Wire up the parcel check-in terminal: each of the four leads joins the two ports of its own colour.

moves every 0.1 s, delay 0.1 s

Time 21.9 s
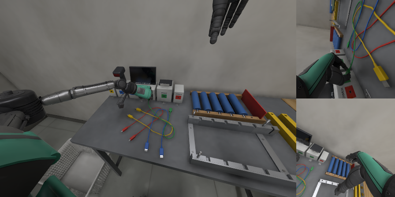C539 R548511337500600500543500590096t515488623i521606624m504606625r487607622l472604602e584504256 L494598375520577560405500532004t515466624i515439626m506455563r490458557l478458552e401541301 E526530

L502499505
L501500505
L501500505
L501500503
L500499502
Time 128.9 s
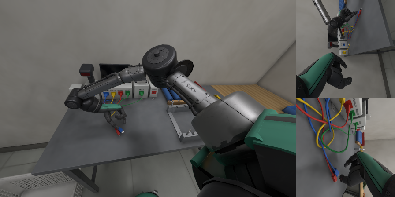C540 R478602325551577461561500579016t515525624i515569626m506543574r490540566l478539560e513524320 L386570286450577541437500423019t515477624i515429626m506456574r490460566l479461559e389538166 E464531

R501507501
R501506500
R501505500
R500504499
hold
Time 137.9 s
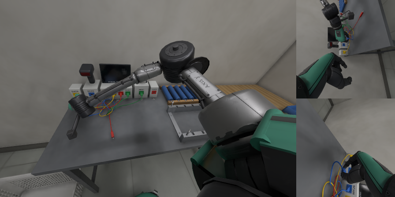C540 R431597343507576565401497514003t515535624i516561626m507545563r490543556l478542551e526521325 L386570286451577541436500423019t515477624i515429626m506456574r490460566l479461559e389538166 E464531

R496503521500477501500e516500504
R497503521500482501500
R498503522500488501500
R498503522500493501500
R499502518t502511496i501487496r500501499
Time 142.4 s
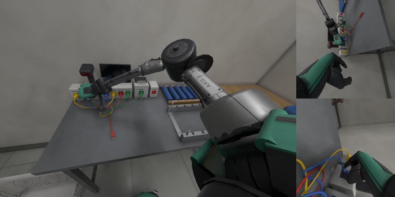C539 R424598368482571568403500474002t516536624i517561626m507546563r490543556l478542551e527520325 L386570286451577541436500423019t515477624i515429626m506456574r490460566l479461559e389538166 E464531

Rt504533484
hold
R501501505
R502501506
R502501508
R502501509
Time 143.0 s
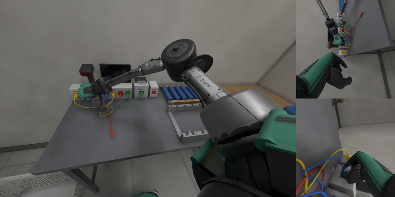C539 R424599368482571568403500474002t516536624i516561626m507546563r490543556l478542551e527520325 L386570286451577541437500423019t515477624i515429626m506456574r490460566l479461559e389538166 E464531

R502501510
R502501510501501500500
R502501511
hold
hold
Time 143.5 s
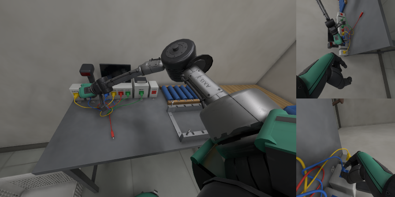C539 R424599369481571568404500473002t517536624i516561626m507546563r490543556l478542551e527520326 L386570286451577541437500423019t515477624i515429626m506456574r490460566l479461559e389538167 E464531

hold
R501502510
R500502511
R500502511
R500502511
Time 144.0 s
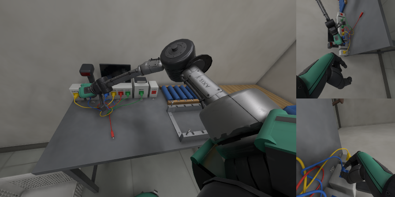C539 R424599370481571568404500473002t517536624i516560626m507546563r490543556l478542551e526520326 L386570286450577541437500423019t515477624i515429626m506456574r490460566l479461559e389538167 E464531

R501502509
R503501509
R504501510
R505501510
R505501510t501533484
R505501510
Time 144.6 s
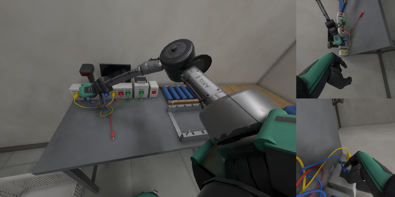C539 R424599370481571568404500473002t518536624i516561626m507546563r490543556l478542551e526520325 L386570286451577541437500423019t515477624i515429626m506456574r490460566l479461559e389538167 E464531

hold
R503501509t501531485i507464482
R502501509
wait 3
R502501511
R502501512
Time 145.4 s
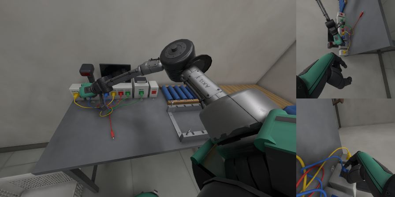C539 R424599370481571568404500473002t518537624i515562626m507546563r490543556l478542551e526520325 L386570286451577541437500423019t515477624i515429626m506456574r490460566l479461559e389538167 E464531

R502501508
R501501504t500531485
R501501502
R501501501
R501500501
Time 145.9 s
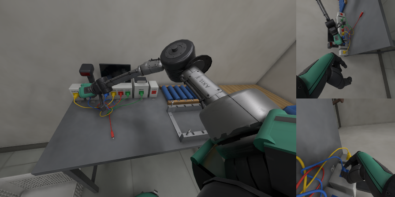C539 R424599369482571568404500474002t517537624i515562626m507546563r490543556l478542551e526521325 L386570286451577541436500423019t515477624i515429626m506456574r490460566l479461559e389538166 E464531

R501500500
hold
hold
R501500501t500524490i505471488
R501500502t500508497i502490497
Rt500499500i500501500
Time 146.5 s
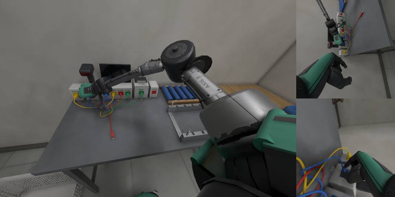C540 R424599369482570569403500474002t516536624i516562626m507546563r490543556l478542551e527521325 L386570286451577541436500423019t515477624i515429626m506456574r490460566l479461559e389538166 E464531

R501499500t500499500
R501496496500502500500t500498500i499501500
R502492492500504500500t500498500i499501500
R502489490500509500500t500493500i500504499m500500502r500499502l500499501e504499501
R503489490499514500500t499491500i500506498m500498506l501497503
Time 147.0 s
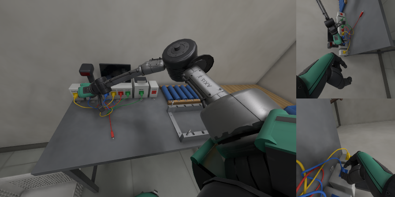C540 R425597367485570569402500478007t516534624i515566626m507546563r490543556l478542551e527520325 L386570286451577540436500423019t515477624i515429626m506456574r490460566l479461559e389538166 E464531

R504491488499519500500i500504499m500499504r500498506l500499504
R505491486499523499500i500501500m500499508r500499504l501498504
R507490483499527499500l501499505
R509489480498530500500r500500502e478492491
R511489478498532500500i500499500m499500502l500501503
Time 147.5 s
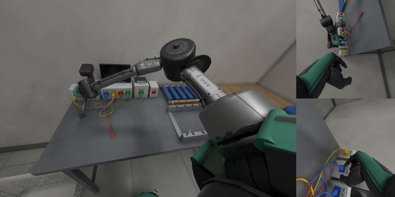C540 R429592360512572569401500517016t515525624i515570625m507544572r490541561l479539557e525519324 L386570286451577540437500423019t515477624i515429626m506456574r490460566l479461559e389538166 E464531

R513490478499533500500m499500502r500500502l500500502
R515493478499533500500r500500502
R517495478499532500500m500500501e478508491
R518495478499532500500r500500502e478511491
R519497477499533499500
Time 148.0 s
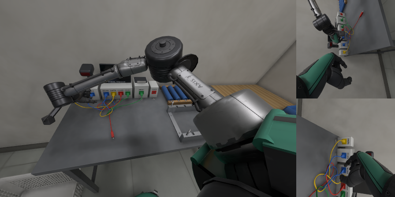C540 R438587348546573551426500567016t515525624i515569625m506543574r490541564l479539559e514519319 L386570286451577540437500423019t515477624i515429626m506456574r490460566l479461559e389538166 E464531

R520499477499533500500
R521501477498533500500r500499501e482506489
R521502479499533500500e485506490
R521503479499533500500e486507491
R521506479499533500500e489505492
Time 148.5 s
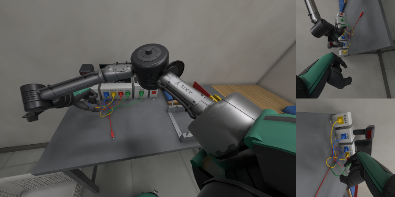C539 R449587336565574517474500597016t515525624i515569625m506543574r490540566l479539559e505523315 L386570286450577541437500423019t515477624i515429626m506456574r490460566l479461559e389538166 E464531

R521506481499533501500e490497492
R521507482499533501500e490491491
R520508483499533501500e492490492
R519509484500533500500e494493493
R518511486500533500500e496497496
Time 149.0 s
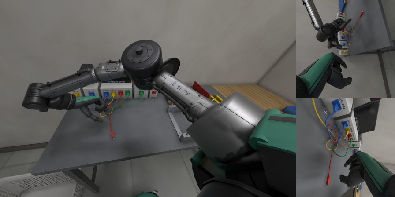C540 R460591324563575480531500595016t515525624i515569625m506543574r490540566l479539559e500521311 L386570286451577541437500423019t515477624i515429626m506456574r490460566l479461559e389538166 E464531

R517511488500533501500e500500501
R515512490500533501500e505504505
R513511492500530501500e508507508
R510510494500527501500e509508509
R507508496500522501500e509507508
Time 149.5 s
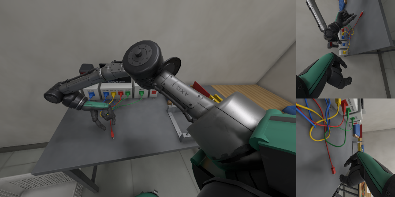C540 R467596317543576451576499565016t515525624i515569625m506543574r490540566l479539559e502522312 L386570286451577541436500423019t515477624i515429626m506456574r490460566l479461559e389538166 E464531

R505508497499519500500
R504506499499515500500
R503508499500511500500
R502508499
R500507499
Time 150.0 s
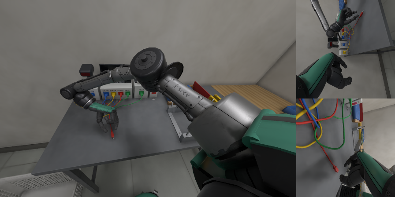C539 R468601316528576442591499542016t515525624i515569625m506543574r490540566l479539559e505526315 L386570286451577540436500423019t515477624i515429626m506456574r490460566l479461559e389538166 E464531

R500504500
hold
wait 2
R500505502500501501500
R500511504
R500513504
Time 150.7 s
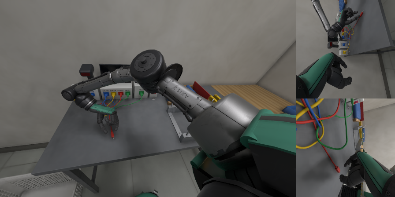C539 R468603316527577442591500542016t515525624i515569625m506543574r490540566l479539559e505527316 L386570286451577541437500423019t515477624i515429626m506456574r490460566l479461559e389538166 E464531

R500512502
R500509500
R500507500
R500504500
R500502500500501500500
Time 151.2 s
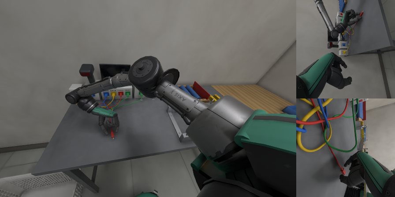C539 R468608317526577441591500542016t515525624i515569625m506543574r490540566l479539559e504531315 L386570286451577541437500423019t515477624i515429626m506456574r490460566l479461559e389538166 E464531

hold
hold
R501502499
R501503499
hold
R500503499
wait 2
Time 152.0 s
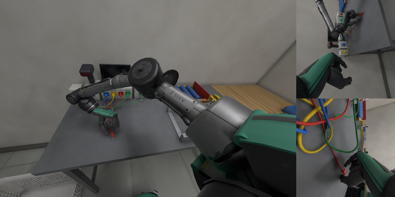C539 R468609318526577441591500541016t515525624i515569625m506543574r490540566l479539559e504532315 L386570286451577541437500423019t515477624i515429626m506456574r490460566l479461559e389538166 E464531

R498503498t500503500i501495500
R495503497
R494503497t500503500
R495504496t500503501i501492500
R497504496
R498504496t500503500i501489499
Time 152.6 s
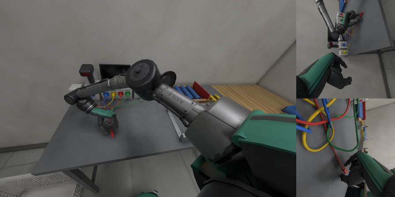C539 R466609317527577442591499541014t515529624i514572626m506543574r490540566l479539559e502533314 L386570286450577541437500423019t515477624i515429626m506456574r490460566l479461559e389538166 E464531

Rt500505500i502487499
Ri502486499
Rt500504500i502485498
Rt500504500i502484498
Rt500504500i502483498
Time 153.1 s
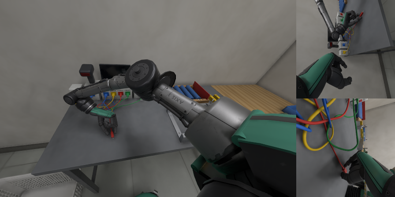C539 R466609317527577442591499541007t515534625i514570628m506543574r490540566l479539559e502533314 L386570286450577541437500423019t515477624i515429626m506456574r490460566l479461559e389538166 E464531

Rt500504500i502483498
Rt500497500i502488497
R498504497t500491500i501498496
R498503498t500488500i500504496
R498502498i500506495
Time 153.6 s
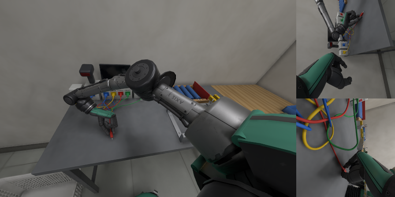C539 R466609317527577442591499541004t515535625i515564628m506544574r490540566l479539559e502533314 L386570286450577541437500423019t515477624i515429626m506456574r490460566l479461559e389538166 E464531

R499501499t500496500i500504496
R500498499
R500495499t502504499i501500501m500500499
R500491500t501511498i501493501m500500497r500500498l500501498
R500488500t502516496i502486499r500500497l501500497e501489500
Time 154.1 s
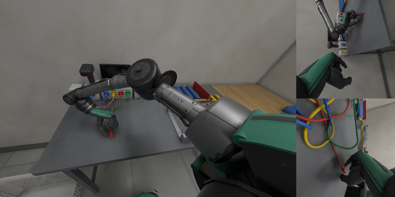C539 R466608316526577441591500541014t515528624i515570623m506544574r490540566l479539559e503532314 L386570286451577541436500423019t515477624i515429626m506456574r490460566l479461559e389538166 E464531

R501487500t500496501i500502502m500500501r499500500l500500501
R501489500i499505502r500500502
R501493500i499505502r500500502l500500502
R500497500i499499500
hold
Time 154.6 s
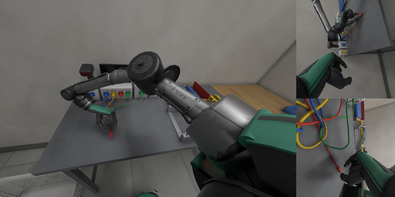C539 R466603316526577441591500541012t515529624i516568626m506544574r490540566l478539559e504528315 L386570286451577541436500423019t515477624i515429626m506456574r490460566l479461559e389538166 E464531

hold
R502503500503500499500
R503506500505501499500
R503508499505501499500
R502508500503501499500
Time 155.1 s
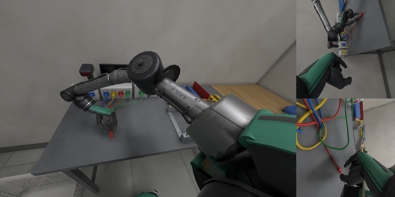C539 R467604316526578444591498540012t515528625i515567625m506544574r490540566l479539559e504528315 L386570286451577541437500423019t515477624i515429626m506456574r490460566l479461559e389538166 E464531

R501508500502500499500
R500507500
R500506499
hold
R500501500
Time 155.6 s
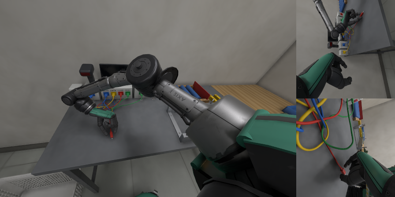C539 R467608316527580446592496540012t515528625i515567625m506544574r490540566l479539559e503530314 L386570286451577540437500423019t515477624i515429626m506456574r490460566l479461559e389538166 E464531

hold
hold
R500500501t500504500i500497500
R500501503t500506500i500495500
hold
R500501501t500506500i500495500
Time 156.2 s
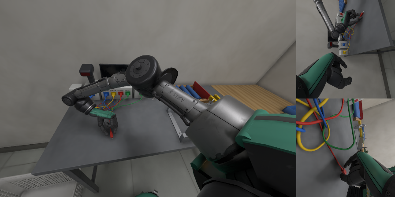C539 R467608317527580446592496540009t515530625i515565625m506544574r490540566l479539559e503530314 L386570286451577541436500423019t515477624i515429626m506456574r490460566l479461559e389538166 E464531

Rt501506500i501495500
Rt501506500i501495500
R501500499t501506500i500494500
Rt501505498i500495498
Rt502511496i502490496m500500498r500501498l500501498
